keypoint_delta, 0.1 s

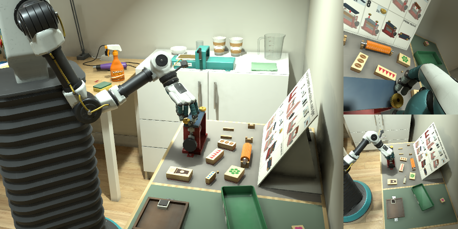R 30 593 1243, 0 100 1, 70 1 -71, 31, tips 15 23 125, 24 70 125, 6 70 125, -10 40 65, -21 39 58. Base. Camera 728, -2 42 91, 100 4 0

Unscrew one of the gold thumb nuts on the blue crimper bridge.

R501501503518500497479499496t500506500i500496500m500495500r500500501l500500501 B500500500
